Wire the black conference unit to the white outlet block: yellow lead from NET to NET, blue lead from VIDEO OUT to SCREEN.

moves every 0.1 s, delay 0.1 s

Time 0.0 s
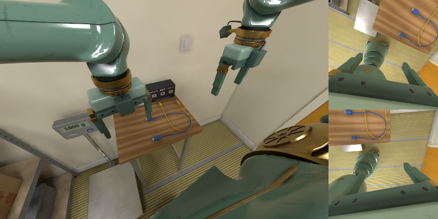C545 R555551332500600501584499554110e603481281 L479564303500600500584500554110e419504262 E467544

hold
B500498499
B502493497
R501500500 B504487495
B505480492
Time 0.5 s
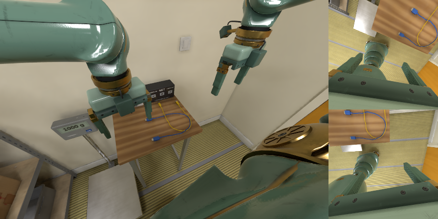C544 R555550332500600501584499554110e604481282 L479564304500600500584500554110e419504263 E467544

B506473490
B508466487
B509461485
B510455482
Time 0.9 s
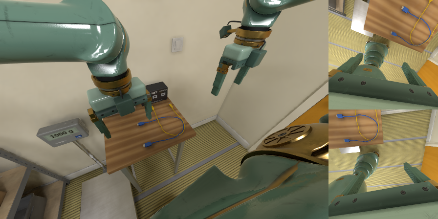C545 R555550332500600501584499554110e603481282 L479564304500600500584500554110e419504263 E467544

B512450480
B513447479
L501499500 B513444478
B513440477
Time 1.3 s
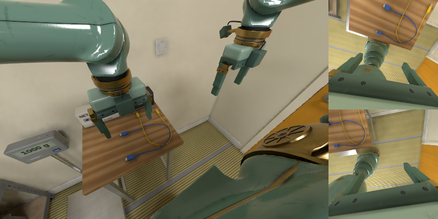C545 R555551332500600501584499554110e604481281 L479564303500600500584500554110e419504262 E467544

B514438476
B514438476
B514438476
B514438476
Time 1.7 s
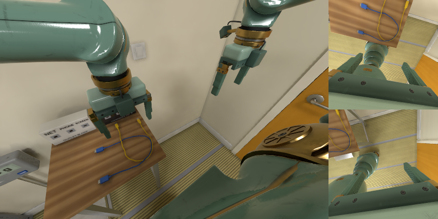C545 R555551332500600501584500554110e603481281 L479564303500600500584500554110e419504262 E467544

B514440476
L501500500 B513443478
B512445479
B512450480
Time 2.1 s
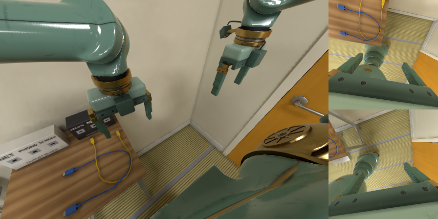C545 R555551332500600501584500554110e603481281 L479564303500600500584500554110e419504262 E467544

B511455482
B510459484
B508465487
B506472489
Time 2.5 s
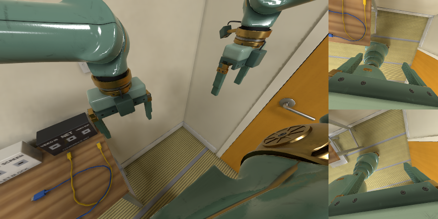C545 R555551332500600500584500554110e603481281 L479564303499600500584501554110e418504262 E467544

B505478491
B504485494
B502492497
hold
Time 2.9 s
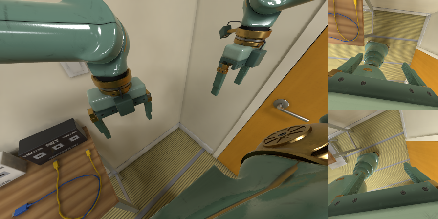C545 R555551332500600500584500554110e603481281 L479564303499600500584501554110e419504262 E467544

hold
hold
hold
hold
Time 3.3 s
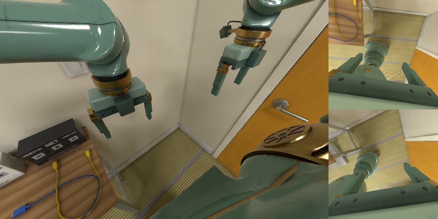C545 R555551332500600501584499554110e603481281 L479564303500600500584500554110e419504262 E467544

hold
hold
E502500
E516500
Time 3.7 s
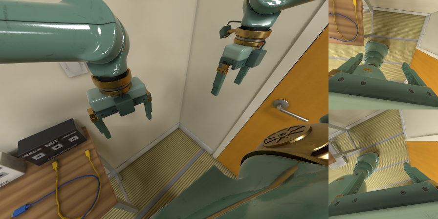C545 R555551332500600501584499554110e603481281 L479564303500600500584500554110e419504262 E467544

E542500
E574500
E606500
E633500
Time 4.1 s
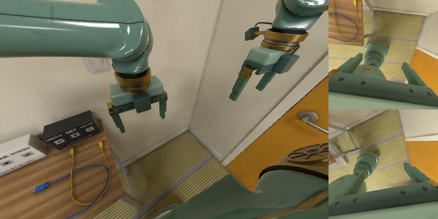C545 R577551317500600501595499532110e612481256 L496564307500600500595500532110e428504282 E481544

E652501
E661501
E660501
E649500
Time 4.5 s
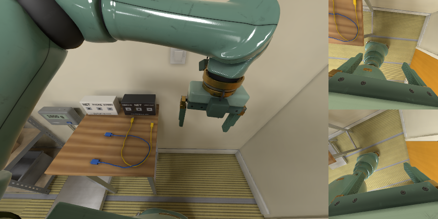C545 R612551255501600500595499468110e602481186 L542564296500600500595500468110e472504318 E519545

E629500
E600500
E566500
hold
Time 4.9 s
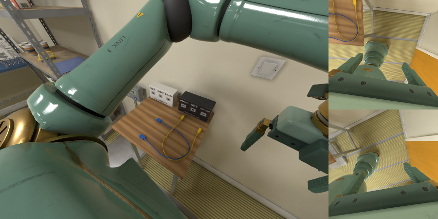C545 R609551203501600500569499428110e568481145 L566564271500600500569500428110e514504323 E546545

hold
hold
hold
hold
hold
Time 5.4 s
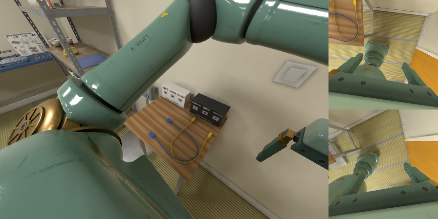C545 R607551197501600500565499424110e564481142 L568564268500600500565500424110e518504322 E549545

L499500501
L498502505
L497505510501500499492
L495510519501499499500
L492515528501498499488
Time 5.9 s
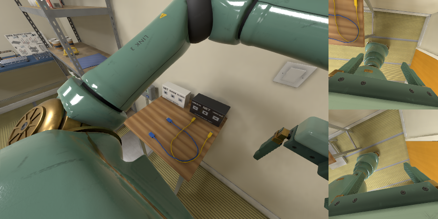C545 R607551197501600500565500424110e564481142 L567566272501600501566501424102e517505325 E549545

L489521538502498498500
L487525546503498497490
L486528551503498497500
L486528552503498497491
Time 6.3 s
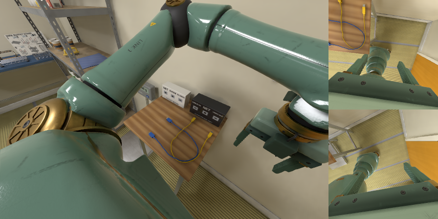C545 R607551197501600500565500424110e564481142 L562576290504600504568500426083e507511338 E549545

L486529552503497497500e469527531
L486528551503497498490
L486528552504498498500
L486527552504498497491
